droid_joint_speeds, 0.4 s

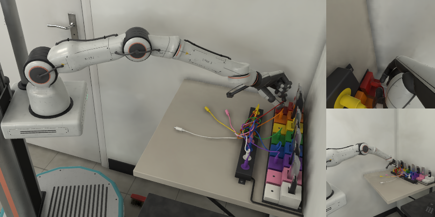R joints 1 70 44 -109 -14 45, 1035 7 58, 69 -42 -59, 52 85 0, 8, tips 25 45 154, 25 87 157, 9 62 102, -14 58 89, -31 56 79. Torso joints 525. Base. Camera 391 -1119 919, 8 79 -61, 100 -9 2

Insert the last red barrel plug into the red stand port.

[0.00, 0.00, -0.02, -0.17, -0.01, 0.16, 0.96, -0.003, 0.003, 0.001, 0.000, 0.000, 0.000, 0.000, 0.001, 0.010, 0.001, -0.002, 0.007, -0.001, -0.001, 0.013, 0.000, 0.000, 0.000, 0.000]
